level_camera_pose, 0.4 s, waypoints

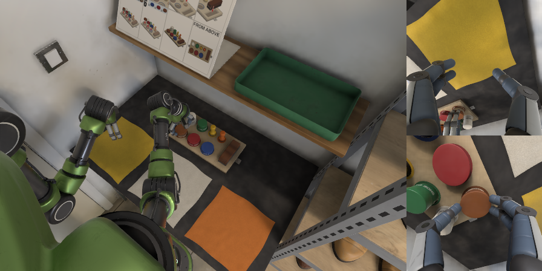R -88 937 616, 0 100 0, -87 0 -49, 49, tips 0 -32 145, 12 34 147, -12 34 147. L -362 880 574, 0 100 0, -33 0 94, 67, tips 0 43 146, 12 -42 147, -12 -42 146. Base. Camera 991, 1 85 52, 100 -1 0
R478734404500600500413500451049t500500500i500500500m500500500 L410720394500600500467500594067t500500500i500500500m500500500 B500500500

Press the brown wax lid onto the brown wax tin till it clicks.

R478735404500600500413500450034t500515497i500487498m500487498 L410720394500600500467500594068
